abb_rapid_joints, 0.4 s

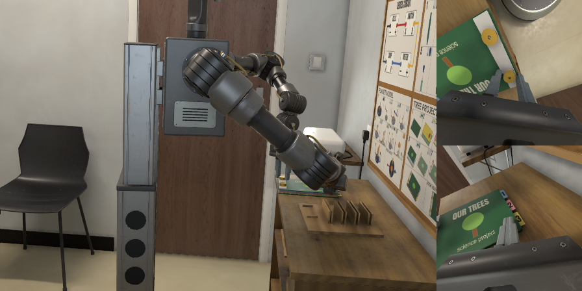R joints 51 7 -83 74 -15 -18 -124, 577 152 32, 41 75 -51, 88 -48 0, 0. L joints 91 40 -124 117 -59 -13 -156, 420 288 39, 0 0 -100, -67 74 0, 32. Torso joints 771. Base. Camera -37 -1546 544, 11 97 -21, 99 -10 5
T_ROB_R: MoveAbsJ [51.1,6.8,-83.1,73.6,-14.6,-17.5,-123.5], vmax, fine, tool0;
T_ROB_R: g_MoveTo 0.0;
T_ROB_L: MoveAbsJ [91.3,39.9,-124.5,116.6,-58.7,-13.3,-155.6], vmax, fine, tool0;
T_ROB_L: g_MoveTo 32.1;
Set_torso [771.3];
Set_base [0.0,0.0,0.0];

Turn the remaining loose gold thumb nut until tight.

T_ROB_R: MoveAbsJ [51.2,6.6,-83.2,73.0,-15.5,-17.7,-123.2], vmax, fine, tool0;
T_ROB_L: MoveAbsJ [89.4,41.1,-120.6,116.6,-61.8,-13.8,-102.1], vmax, fine, tool0;
Set_torso [768.4];
Set_base [-0.1,0.0,0.0];
